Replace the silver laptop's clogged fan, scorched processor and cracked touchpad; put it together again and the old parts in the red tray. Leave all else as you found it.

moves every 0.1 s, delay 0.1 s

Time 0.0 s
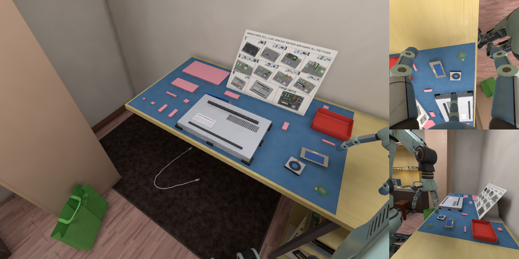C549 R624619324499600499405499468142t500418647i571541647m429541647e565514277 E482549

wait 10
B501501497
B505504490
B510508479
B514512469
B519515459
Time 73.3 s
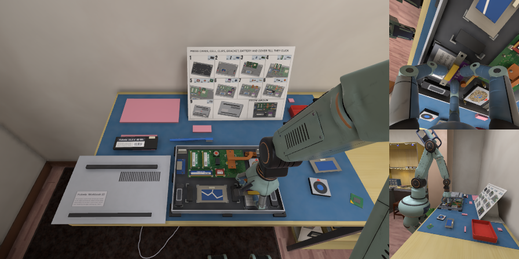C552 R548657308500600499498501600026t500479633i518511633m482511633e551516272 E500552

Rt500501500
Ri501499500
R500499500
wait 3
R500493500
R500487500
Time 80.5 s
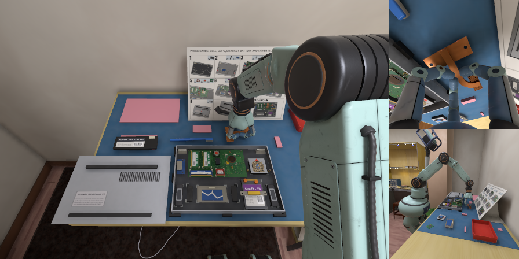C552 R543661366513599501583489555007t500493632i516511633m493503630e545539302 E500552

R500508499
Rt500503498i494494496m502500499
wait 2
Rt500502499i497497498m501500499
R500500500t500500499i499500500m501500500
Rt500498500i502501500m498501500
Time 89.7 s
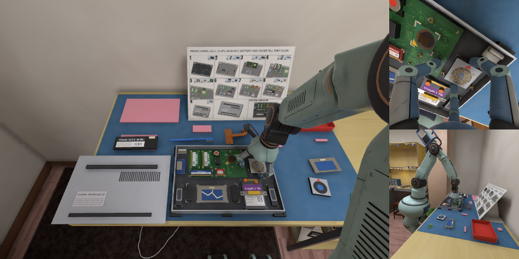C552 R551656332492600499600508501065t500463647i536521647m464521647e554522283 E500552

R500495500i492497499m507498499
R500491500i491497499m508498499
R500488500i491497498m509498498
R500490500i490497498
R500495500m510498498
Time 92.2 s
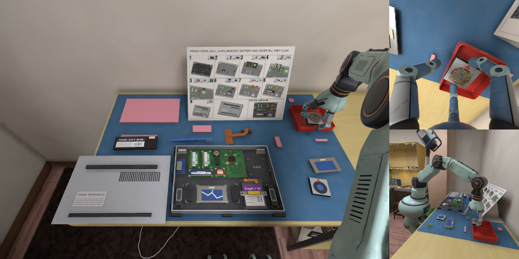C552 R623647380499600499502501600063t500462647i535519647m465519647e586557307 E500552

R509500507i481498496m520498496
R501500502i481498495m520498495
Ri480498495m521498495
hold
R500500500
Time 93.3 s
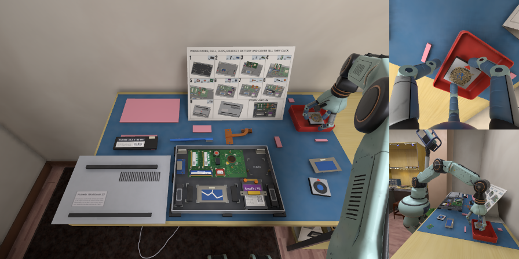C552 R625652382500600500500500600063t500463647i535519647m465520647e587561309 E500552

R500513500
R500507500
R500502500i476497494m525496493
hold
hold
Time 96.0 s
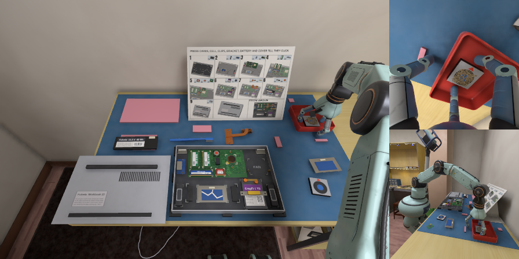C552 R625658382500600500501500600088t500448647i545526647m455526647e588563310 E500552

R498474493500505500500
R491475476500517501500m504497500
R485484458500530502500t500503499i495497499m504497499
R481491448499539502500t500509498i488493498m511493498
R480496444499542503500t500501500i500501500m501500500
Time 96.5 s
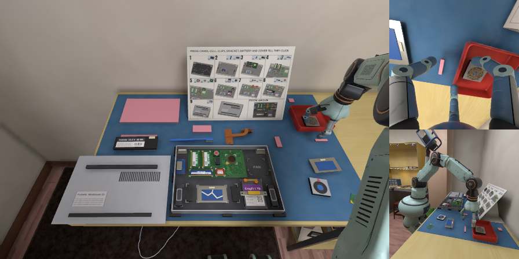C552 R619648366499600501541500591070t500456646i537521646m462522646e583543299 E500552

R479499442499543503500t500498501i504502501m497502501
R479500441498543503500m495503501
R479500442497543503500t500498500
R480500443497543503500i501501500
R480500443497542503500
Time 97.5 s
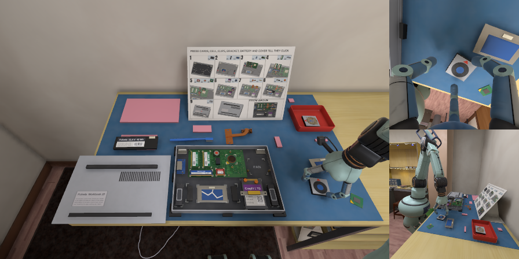C552 R602653315492600501599508486077t500454647i540523647m460523647e573520275 E500552

hold
R500500500
hold
hold
R500507500
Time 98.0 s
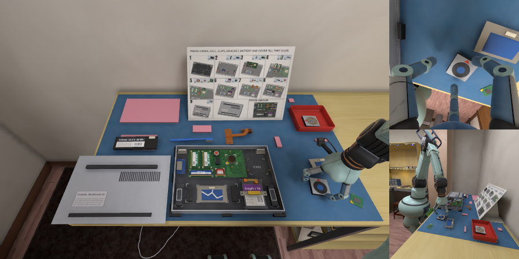C552 R602653315492600501599508486077t500454647i540523647m460523647e573520275 E500552

R499513500500499500500
R499512500
R500509500
R500507500
R500506500
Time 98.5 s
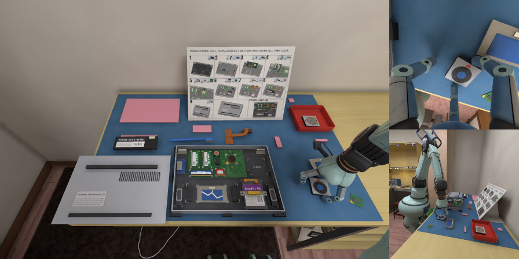C552 R601658315492600501599508486077t500454647i540523647m460523647e575522278 E500552

R500504500
hold
hold
Rt500505500i496497500m504497500
hold
Rt500505500i496498500
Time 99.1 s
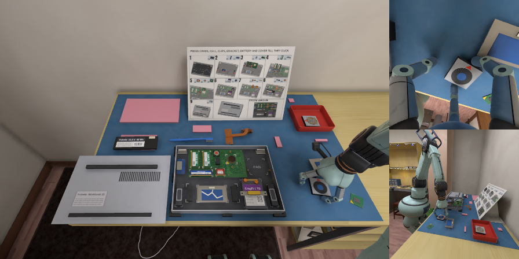C552 R601659315493600501599507487072t500457647i538522647m462522647e575523279 E500552

Rt500505500i495498500m504498500
Ri495498500m505498500
Rt500501500i498499500m503499500
Rt500504499i493496498m508496498
Rt500509497i486493496m514492496
Rt500512497i482491495m518490495
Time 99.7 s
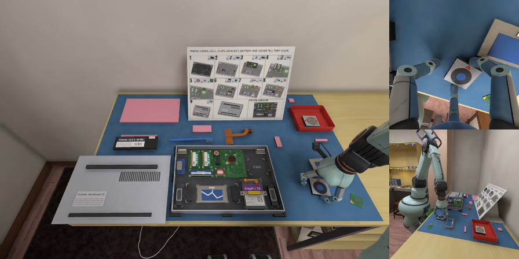C552 R601659315493600501599507487065t500462646i536520647m463521647e575523279 E500552

Rt500508498i484493496m516493496
Rt500492502i497503501m503503501
Ri498504501m503504501
Ri497504501
Ri495504500m505504500
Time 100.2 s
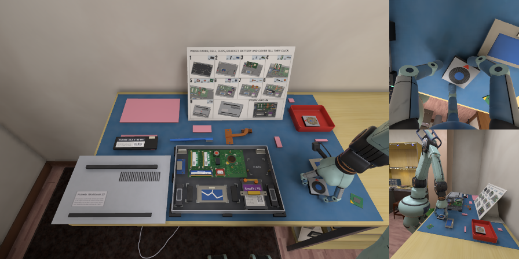C552 R601659315492600501599508486062t500463646i536518647m464517647e575523279 E500552

Rm506504500
R501499500i494503500
R501496500i493502500m507502500
R500491500i492501499
R500487500i492499498m508499499
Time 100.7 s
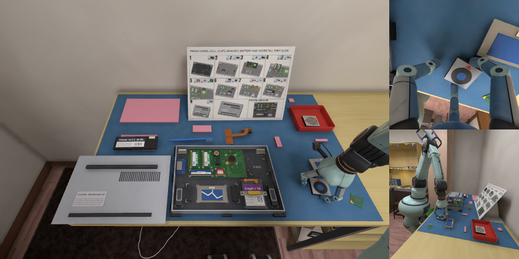C552 R601658315492600501599508486066t500462646i536522648m464522647e575523279 E500552

R500489500i491498498
Ri491497498m509498498
Ri491497498m510497498
Ri490497498m511497498
Ri489497498m511497498
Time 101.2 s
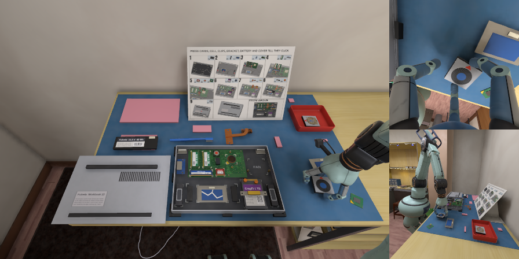C552 R602654315492600501599508486065t500462646i536521647m464521647e573521276 E500552

Ri489497498m511496498
R498493501m512496498
R495483502i488497497m512496497
R483480506500499501500m513497497
R465486512500497501500i487497498
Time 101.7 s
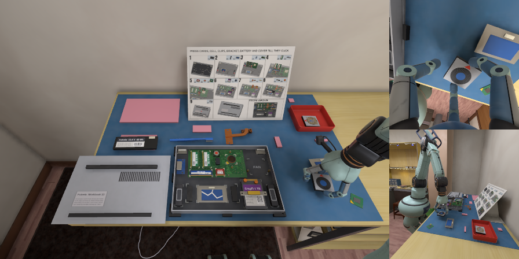C552 R600650316492600501599508487063t500462646i536520647m464519647e571519274 E500552

R453493517500496501500i487497498m514498497
R448498519499495501500i486497498
R446500519499495502500i485497497m514498497
R446500519500496502500m515498497
R447500519500496502500i484497496m515498496
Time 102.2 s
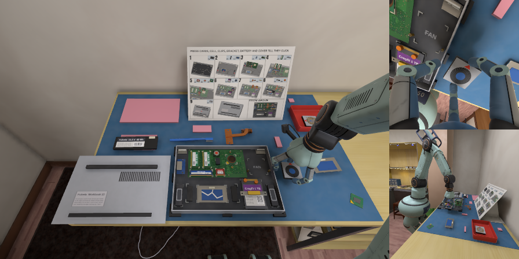C552 R570647326491600499599509495063t500462646i536519647m465519647e560517274 E500552

R448500519500496502500m516498496
R457505516500497502500i483497496
R473514510500498502500
R487516504500499501500i483497496m517498496
R496508502i482497496
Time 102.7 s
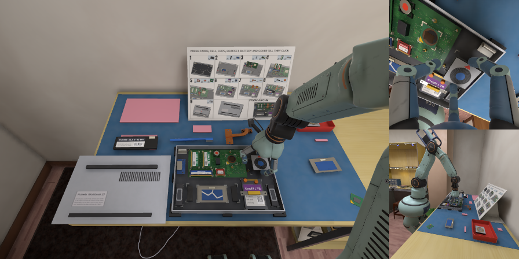C552 R551651332490599498599510500063t500462646i535519647m465519647e554520280 E500552

R499502500m518498496
Ri481497496
hold
Rm519498496
R501502500501499499500i480497495
R501506500501498498500m520499495
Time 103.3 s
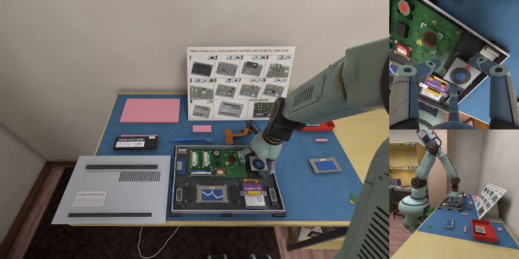C552 R551652332489599498599511500063t500462646i535519647m465519647e554520281 E500552

R501508500501498497500i479497495
R501507500
R500505500m521498495
R500505500i478497495
R500504500
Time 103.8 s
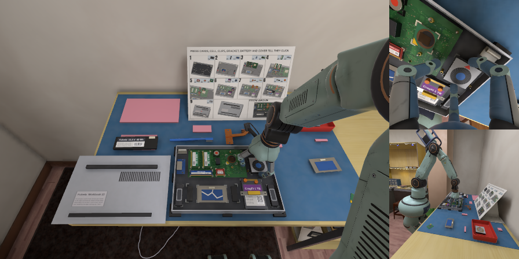C552 R551655332492600499600508503063t500462646i535519647m465520647e554522283 E500552

Ri477497495m522498495
hold
Rm523497494
hold
Ri476497494
R499502501m524497494
R498502501
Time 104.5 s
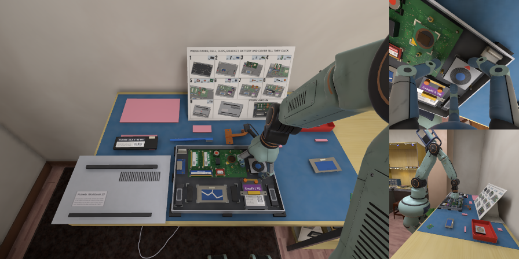C552 R551656332493600499600507503063t500462646i535519647m465519647e554522283 E500552

Ri475497494m525497494
hold
hold
Rt500487501i487503497m515503497
Rt500486500i489504497m512505497
Rt500489500i491505497m510506497
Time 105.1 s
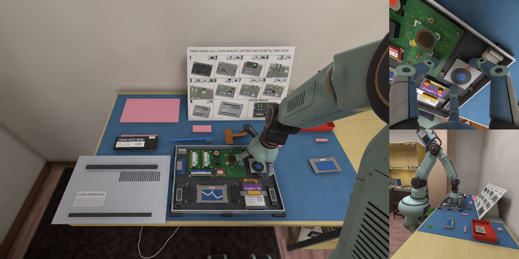C552 R551656332493600499600507503069t500455647i535522647m464521647e554522283 E500552

Ri493504498m509505498
Ri495503498m507505498
R501500500i497503499m506505499
Ri498504500m504505499
Ri500504500m502504499
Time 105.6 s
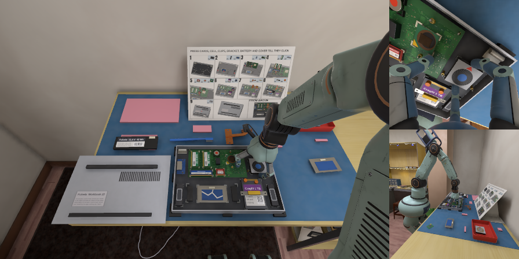C552 R551656332492600499600508502078t500448647i536525646m464525646e554522283 E500552

Ri501504500m501504500
Ri502503500m500504500
Ri502503500m499504500
Ri506499501m499504500
Ri507497501m496500501
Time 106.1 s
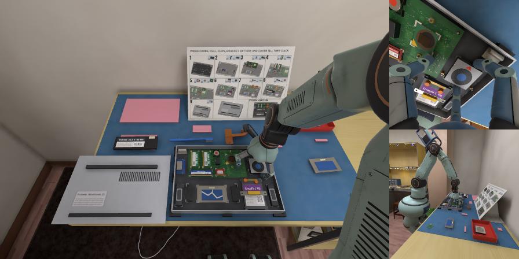C552 R551656332492600499600508503084t500448647i539529646m462531646e554522283 E500552

Ri505499501m496499501
Ri504498500m495496501
Ri504498500m497498500
Rm496498500
Ri501500500m496497500
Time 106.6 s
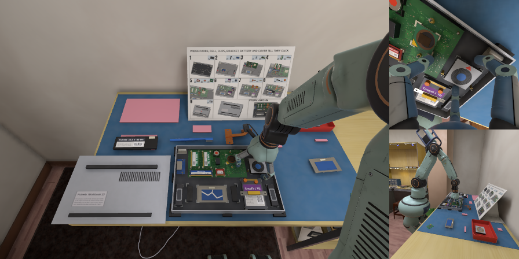C552 R551656332493600499600507503088t500448647i546525647m456528646e554522283 E500552

hold
R500497500i499501500m497497500
R501491499
R501486499500501497500m497498500
R500482500499501494500m499500500
R499484501499500494500m501501500
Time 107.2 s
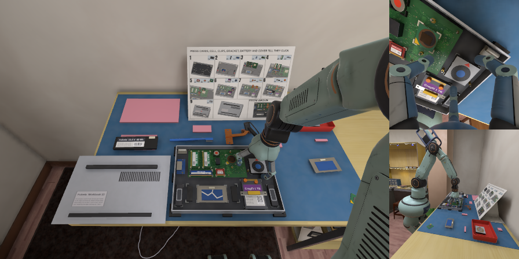C552 R551653332494600499600506502089t500448647i545526647m454524646e553520280 E500552

hold
R500499500m501501500
hold
hold
Rt500498501i501500501m499501501
Rt500491502i508504502m493504502
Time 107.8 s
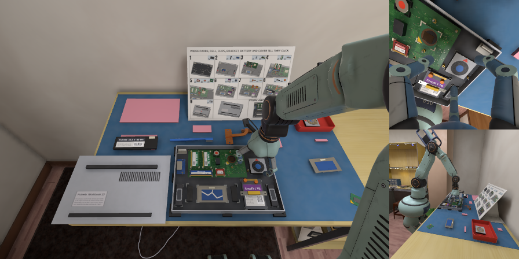C552 R551649332500600498600500502090t500447647i545526647m454526647e552519278 E500552

Rt500482502i517509502m484510502
Rt500478500i521512499m479512499
Rt500482499i517510498m483510498
Rt500488498i510506498m490506498
Rt500493498
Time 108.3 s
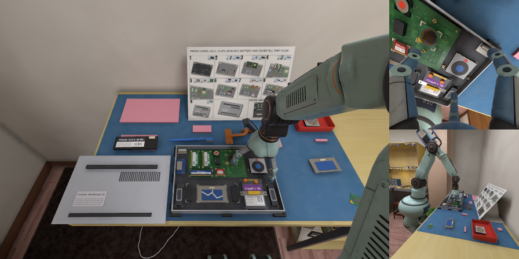C552 R551649332500600498600500502142t500420648i570540647m430540647e552519278 E500552

Rt500498499
hold
Rt500506501i495497501m505497501
Rt500523506i480489506m520488506
Rt500533507i478487506m522487506
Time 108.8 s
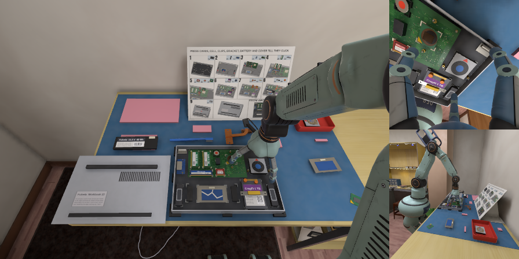C552 R551649332500600498600500502141t500422647i568539648m432539647e552519278 E500552

Rt500533505i478487504m522487504
Rt500522501i477487501m523487501
Rt500514498i480489499m520489499
Rt500509498i484491498m516491498
Rt500511496i489494497m511494497
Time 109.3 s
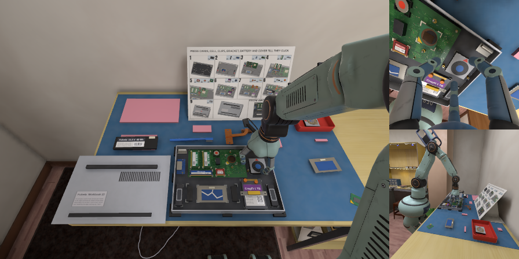C552 R551649332500600498600500502056t500464652i531518652m469518652e552519278 E500552

Rt500512494i492495496m508495496
Ri494496496m506496496
Ri496498497m504498497
hold
hold
R498500501500489500500t500490495i506503486m494504486
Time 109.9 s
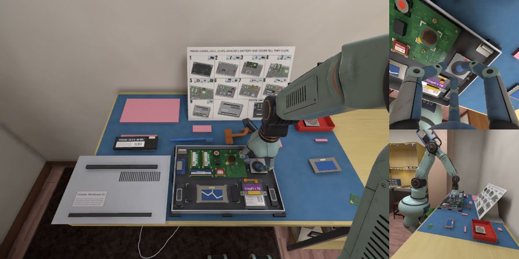C552 R551649332500600498600500502033t500476646i522513647m479513647e552519278 E500552

R495500501501477500500t500492490
R492500502501467500500t500494487i505503489m495503489
R491500503500459500500t500503492i496498497m504497497
R491500504500456500500t500504496i495497499m505497499
R490500504500455501500t500505499
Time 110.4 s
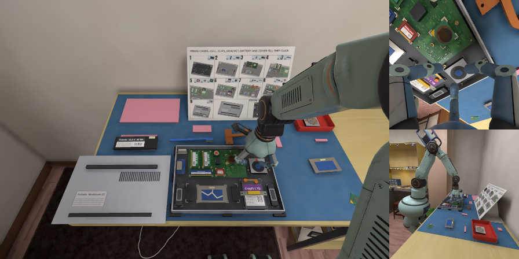C552 R548649333500600499584500555040t500471634i524514633m477514633e551519278 E500552

R490500503500454501500t500498501
R490500503500454500500t500503497i492495496m508495496
R490500503500455500500t500504499i499500500m501499500
R490500503500455500500t500506498i495498498m505497498
R490500504500454500500t500502501i503502502m497502502
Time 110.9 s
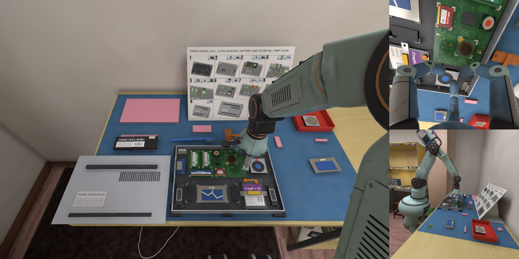C552 R542649335500600499512501599027t500476632i518510631m482510631e549520280 E500552

R490500504500455500500
R490500504500454500500
R490500503500454501500
R490500503500454501500
R490501503500454500500
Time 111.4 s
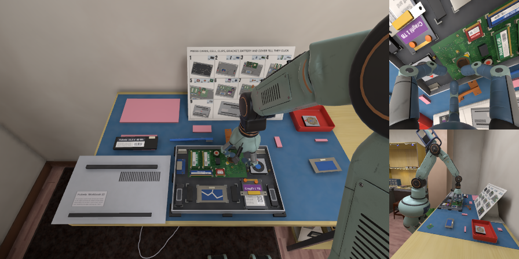C552 R537649337500600499432501573030t500477632i520512633m480512633e547521281 E500552

R490502503500455500500
R491504503500457500500
R493509503501465500500
R495513502501476500500
R497510501500487500500
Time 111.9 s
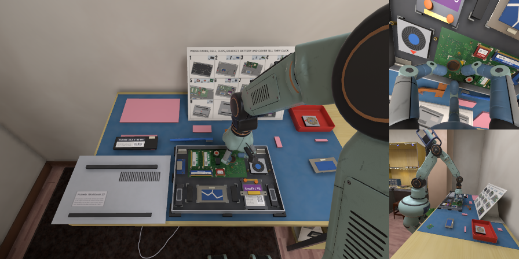C552 R532652339500600499400500506030t500477632i520512633m480512633e545523284 E500552

R499503500
hold
hold
hold
R500508500500499500500
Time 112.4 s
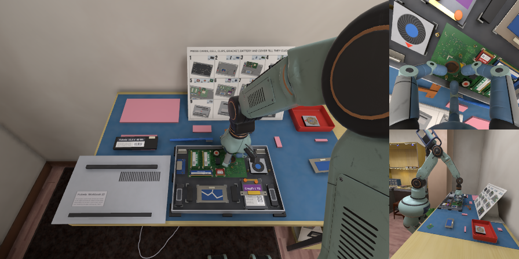C552 R532653339500600499400500499030t500477632i520512633m480512633e544524285 E500552

R499515501499498500500
R499515501
R500510500
R500505499
Rm500500501
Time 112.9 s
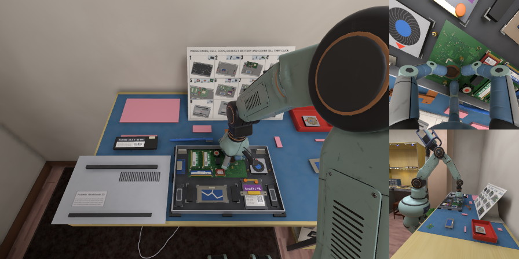C552 R531659339500600499400500497030t500477632i519512632m480512632e544526289 E500552

hold
hold
Rt500505500i497498501m503498501
hold
Ri496498501m503498501
R501503500t500498501i496498501m503498501
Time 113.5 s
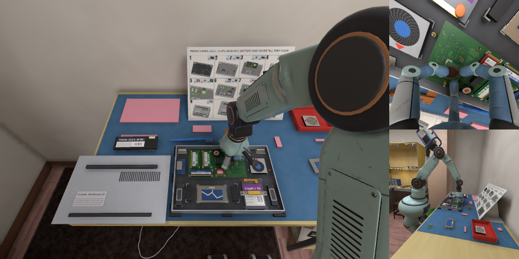C552 R531659339500600499400500497022t500481632i516510632m483510632e544526289 E500552

Ri496498501m503498501
Ri496498501m503498501
Ri499499501m504498501
Ri501500500
Rt500501500i499499500m501500500
Rt500503499i496498498m503499498
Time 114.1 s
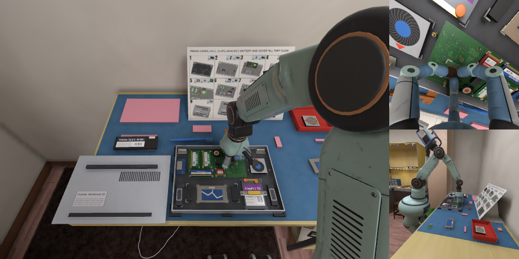C552 R531659339500600499400500497018t500480632i514508632m488507632e544526289 E500552

Rt500505498i492496496m506497496
Rt500506497i491495495m507496495
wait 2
R500500500
R500497500
R500493500
R500491500
R500494500
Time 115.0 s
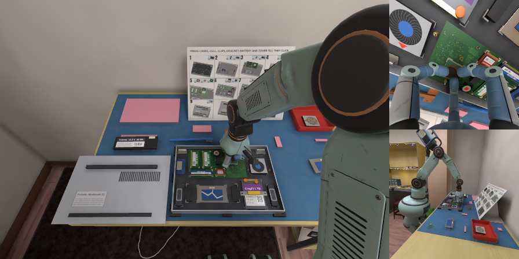C552 R531656339500600498400500497017t500481632i513507633m488507632e544525287 E500552

hold
hold
hold
R500486500
R500472500
R503465501
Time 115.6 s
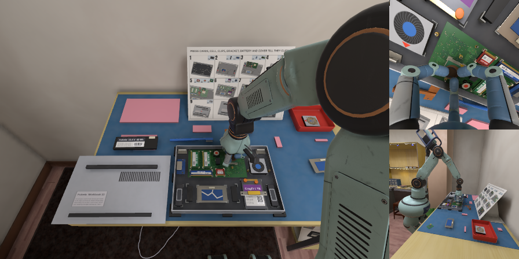C552 R531653339500600499400500497017t500481632i513507633m487507632e544524285 E500552

R508463504
R524472514501500500500
R541484525
R550494530501500499500
R553500532
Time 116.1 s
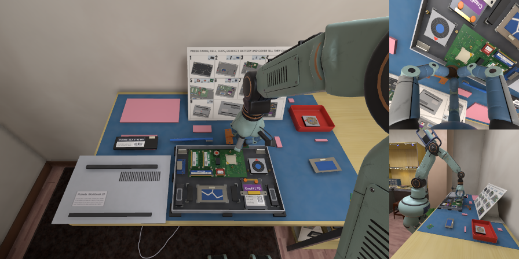C552 R544637347500600500400500497017t500481632i513507633m487507632e551520280 E500552

R554501532501500499500
R553501531502500499500
R554501531
R554501532502500498500
R554501532502501498500i491495493
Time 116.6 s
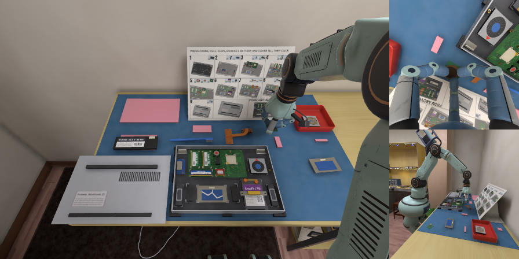C552 R570637363500600501400500497017t500481632i513507633m487507632e559527290 E500552

R554501532502501499500
R554501532502500499500
R553501532502500498500
R553501532
R551504531502500499500
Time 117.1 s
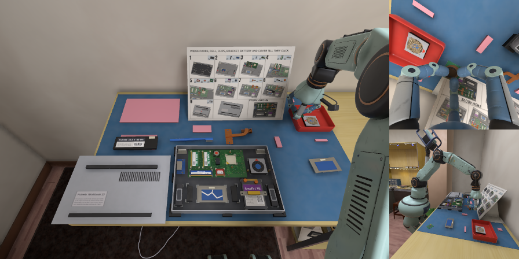C552 R602638383502600504400502498017t500480632i513507633m487507632e575547305 E500552

R539516524
R525527516502501499500
R512531508
R503529502
R500517500
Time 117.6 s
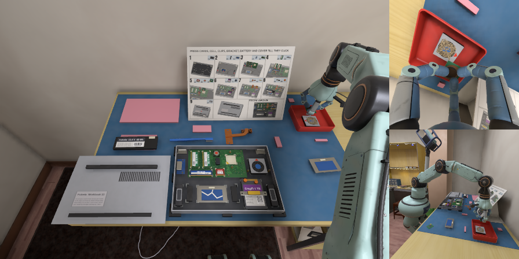C552 R618647392503600506400503499017t500480632i513507633m487507632e583562311 E500552

R499506500
hold
hold
R500510501
R499520501500499500500
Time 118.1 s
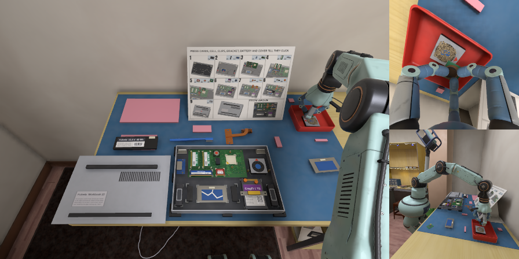C552 R618652392503600506400503499017t500480632i513507633m487507632e583564312 E500552

R499519500
R500512499
R500505500
hold
Rm507497496
